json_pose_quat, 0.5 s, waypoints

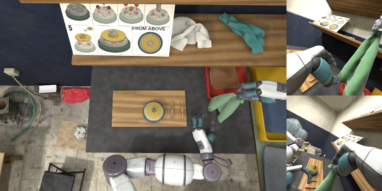R 738 24 411, -5 48 -88, 12 87 47, 0, tips 21 50 152, 30 68 154, 6 67 153. L 665 87 181, 88 -27 -38, -40 -87 -29, 38, tips 21 -28 153, 30 -87 155, 6 -87 155. Base. Camera 458 383 1209, 25 5 -97, 19 -98 0
{"right": {"position": [0.738, 0.024, 0.411], "rotation": [0.040, -0.052, -0.967, -0.245], "gripper": 0.000, "thumb": [0.021, 0.050, 0.152], "index": [0.030, 0.068, 0.154], "middle": [0.006, 0.067, 0.153]}, "left": {"position": [0.665, 0.087, 0.181], "rotation": [0.006, -0.791, 0.255, -0.556], "gripper": 0.038, "thumb": [0.021, -0.028, 0.153], "index": [0.030, -0.087, 0.155], "middle": [0.006, -0.087, 0.155]}, "base": [0.000, 0.000, 0.000]}

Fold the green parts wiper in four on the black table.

{"right": {"thumb": [0.022, 0.057, 0.150], "index": [0.030, 0.063, 0.152], "middle": [0.006, 0.065, 0.153]}, "left": {"position": [0.695, 0.078, 0.169], "rotation": [0.010, -0.794, 0.241, -0.559], "gripper": 0.039, "thumb": [0.021, -0.029, 0.153]}}
